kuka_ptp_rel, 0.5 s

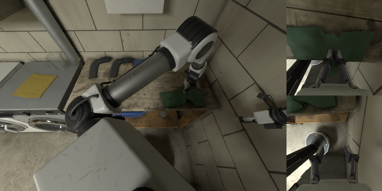R joints 133 1 97 25 -37 -66, 582 -197 1045, 1 26 -97, 71 -68 -18, 60. L joints 117 -15 80 16 -33 51, 634 115 943, 5 -4 -100, 76 -65 7, 8. Torso joints 751. Camera 108 48 1550, 39 38 -84, 70 -72 0

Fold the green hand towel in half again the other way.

R: PTP_REL {A1 -0.10, A2 -0.01, A3 -0.16, A4 -0.04, A5 -0.08, A6 0.06}
L: PTP_REL {A1 11.20, A2 1.12, A3 0.13, A4 5.76, A5 -6.86, A6 -7.56}
L: GRIP(4.7)
